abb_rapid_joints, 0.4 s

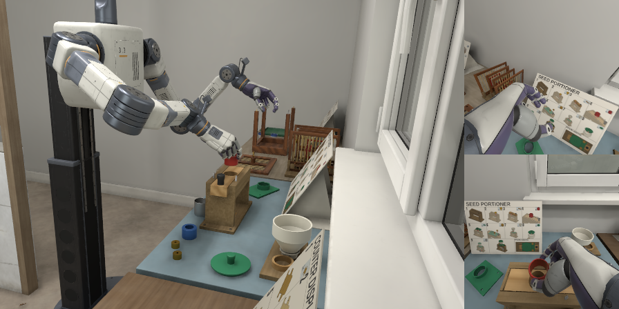R joints 68 30 -99 118 13 -69 133, 496 34 227, 16 57 -81, 96 -26 0, 27, tips 15 17 124, 15 74 125, 7 45 63, -10 42 56, -22 42 51. L joints 14 26 9 124 24 -83 68, 567 313 355, 50 -50 -71, -71 -71 0, 42, tips 15 -18 124, 24 -75 125, 6 -75 125, -10 -40 66, -21 -39 60. Torso joints 807. Base. Camera 819 -1155 585, -25 93 -28, 96 27 5
T_ROB_R: MoveAbsJ [68.1,29.8,-99.3,117.8,13.5,-68.6,132.9], vmax, fine, tool0;
T_ROB_R: g_MoveTo 27.2;
T_ROB_R: Set_thumb [14.5,17.3,124.3];
T_ROB_R: Set_index [15.0,73.8,125.1];
T_ROB_R: Set_middle [6.8,45.2,62.8];
T_ROB_R: Set_ring [-10.1,42.1,56.2];
T_ROB_R: Set_little [-21.9,42.0,50.9];
T_ROB_L: MoveAbsJ [14.1,25.7,8.8,124.0,23.7,-83.0,67.6], vmax, fine, tool0;
T_ROB_L: g_MoveTo 42.0;
T_ROB_L: Set_thumb [15.2,-18.3,124.4];
T_ROB_L: Set_index [23.7,-75.2,125.3];
T_ROB_L: Set_middle [6.0,-75.4,125.3];
T_ROB_L: Set_ring [-10.1,-40.3,66.0];
T_ROB_L: Set_little [-21.2,-38.9,59.6];
Set_torso [806.7];
Set_base [0.0,0.0,0.0];

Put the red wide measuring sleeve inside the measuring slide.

T_ROB_R: MoveAbsJ [65.1,28.6,-100.1,115.0,10.0,-67.0,133.3], vmax, fine, tool0;
T_ROB_R: g_MoveTo 12.1;
T_ROB_R: Set_thumb [15.3,31.9,121.3];
T_ROB_R: Set_index [16.7,59.1,122.3];
T_ROB_R: Set_middle [6.8,44.4,62.5];
T_ROB_R: Set_ring [-10.5,41.6,56.9];
T_ROB_R: Set_little [-21.5,42.0,50.8];
T_ROB_L: MoveAbsJ [14.0,25.8,8.9,124.0,23.8,-82.9,67.5], vmax, fine, tool0;
T_ROB_L: g_MoveTo 42.3;
T_ROB_L: Set_thumb [15.2,-17.8,124.3];
T_ROB_L: Set_index [24.1,-75.7,125.3];
T_ROB_L: Set_middle [6.1,-75.6,125.3];
T_ROB_L: Set_ring [-10.2,-40.3,65.2];
T_ROB_L: Set_little [-21.2,-39.3,59.1];
Set_base [0.0,0.2,0.0];
